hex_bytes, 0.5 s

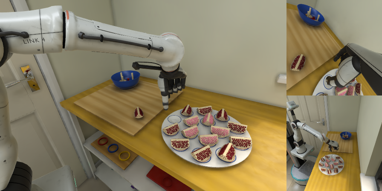R 79 360 593, 0 100 0, 25 0 97, 48, tips 22 19 177, 22 113 178, 9 62 105, -14 57 94, -30 56 84. Base. Camera 452, -4 48 88, 100 9 0

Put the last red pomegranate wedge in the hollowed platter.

D3B6C980A8047FB437A63800800800800800800800800800800800800800800800800800800
